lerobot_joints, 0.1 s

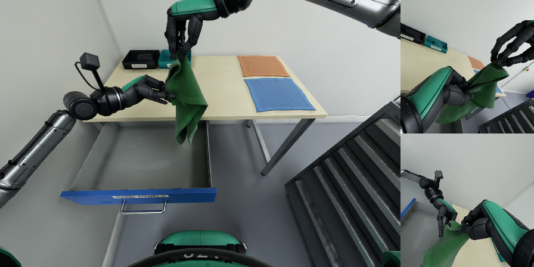R joints 107 33 -85 88 124 -48 -25, 522 61 1139, 2 36 -93, 26 90 35, 0, tips 14 38 125, 22 52 126, 3 51 126, -13 47 122, -28 49 109. L joints 21 49 -16 123 68 -39 64, 504 89 1032, 9 -93 -37, -100 -9 -2, 1, tips 15 -36 125, 22 -52 126, 4 -51 128, -12 -47 122, -28 -49 109. Torso joints 249. Base. Head 0 44. Camera 133 0 1296, 63 0 -78, 0 -100 0
{"right_j1.pos": 107.4, "right_j2.pos": 33.2, "right_j3.pos": -85.3, "right_j4.pos": 87.8, "right_j5.pos": 124.2, "right_j6.pos": -48.0, "right_j7.pos": -25.1, "right_grip.pos": 0, "right_thumb_x.pos": 14.4, "right_thumb_y.pos": 38.1, "right_thumb_z.pos": 124.6, "right_index_x.pos": 21.9, "right_index_y.pos": 52.2, "right_index_z.pos": 126.2, "right_middle_x.pos": 2.6, "right_middle_y.pos": 51.4, "right_middle_z.pos": 125.7, "right_ring_x.pos": -12.7, "right_ring_y.pos": 47.3, "right_ring_z.pos": 121.7, "right_little_x.pos": -27.7, "right_little_y.pos": 48.8, "right_little_z.pos": 109.2, "left_j1.pos": 21.0, "left_j2.pos": 48.6, "left_j3.pos": -16.3, "left_j4.pos": 122.9, "left_j5.pos": 68.0, "left_j6.pos": -39.0, "left_j7.pos": 63.6, "left_grip.pos": 1, "left_thumb_x.pos": 14.5, "left_thumb_y.pos": -35.6, "left_thumb_z.pos": 125.3, "left_index_x.pos": 21.6, "left_index_y.pos": -51.8, "left_index_z.pos": 126.0, "left_middle_x.pos": 4.0, "left_middle_y.pos": -51.2, "left_middle_z.pos": 127.5, "left_ring_x.pos": -12.3, "left_ring_y.pos": -47.3, "left_ring_z.pos": 121.9, "left_little_x.pos": -28.0, "left_little_y.pos": -49.2, "left_little_z.pos": 108.7, "t1.pos": 249.1, "forward.pos": 0.0, "left.pos": 0.0, "turn_left.pos": 0.0, "pan.pos": 0.1, "tilt.pos": 44.0}

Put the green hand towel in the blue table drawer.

{"right_j1.pos": 109.8, "right_j2.pos": 34.9, "right_j3.pos": -88.4, "right_j4.pos": 91.5, "right_j5.pos": 120.5, "right_j6.pos": -43.3, "right_j7.pos": -14.7, "right_grip.pos": 0, "right_thumb_x.pos": 20.7, "right_thumb_y.pos": 79.9, "right_thumb_z.pos": 100.5, "right_index_x.pos": 18.0, "right_index_y.pos": 25.9, "right_index_z.pos": 113.0, "right_middle_x.pos": 4.6, "right_middle_y.pos": 40.5, "right_middle_z.pos": 119.4, "right_ring_x.pos": -12.5, "right_ring_y.pos": 47.0, "right_ring_z.pos": 121.1, "right_little_x.pos": -27.7, "right_little_y.pos": 49.5, "right_little_z.pos": 109.2, "left_j1.pos": 20.4, "left_j2.pos": 50.7, "left_j3.pos": -14.7, "left_j4.pos": 124.1, "left_j5.pos": 68.1, "left_j6.pos": -39.9, "left_j7.pos": 63.9, "left_grip.pos": 0, "left_thumb_x.pos": 21.3, "left_thumb_y.pos": -81.2, "left_thumb_z.pos": 99.7, "left_index_x.pos": 18.4, "left_index_y.pos": -27.5, "left_index_z.pos": 113.7, "left_middle_x.pos": 5.3, "left_middle_y.pos": -34.7, "left_middle_z.pos": 118.1, "left_ring_x.pos": -12.2, "left_ring_y.pos": -47.7, "left_ring_z.pos": 121.8, "left_little_x.pos": -27.9, "left_little_y.pos": -49.1, "left_little_z.pos": 108.7, "t1.pos": 249.1, "forward.pos": -0.1, "left.pos": 0.0, "turn_left.pos": 0.0, "pan.pos": 0.0, "tilt.pos": 44.0}
